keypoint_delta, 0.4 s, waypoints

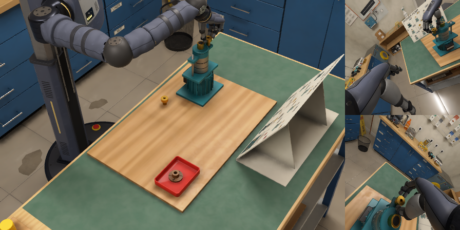R 101 1021 1451, 0 100 0, 60 0 80, 29, tips 14 25 124, 24 69 125, 6 69 125, -10 41 64, -22 39 57. L 12 930 1802, 0 100 0, -89 0 45, 96, tips 15 12 123, 21 -106 124, 4 -106 125, -13 -107 122, -28 -104 102. Base. Camera 1261, -2 70 71, 100 3 0

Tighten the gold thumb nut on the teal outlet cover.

R500501500524500500477500502t501504500i500497500m500495500r500499502l500500502 L501500500 B500500500
